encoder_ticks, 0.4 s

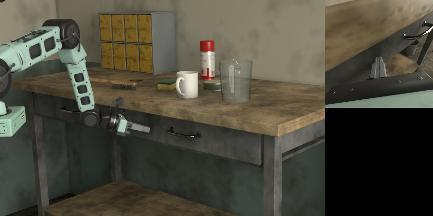R joints -63 71 0 92 -124 60 -15, 659 383 39, 92 22 -33, 24 -97 0, 0. Torso joints 662. Camera 698 -1616 558, 1 98 -21, 100 -2 -4
1331,2855,2043,3092,632,2731,1876,0,662

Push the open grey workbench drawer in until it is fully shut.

1333,2823,2051,3151,621,2721,1898,0,662
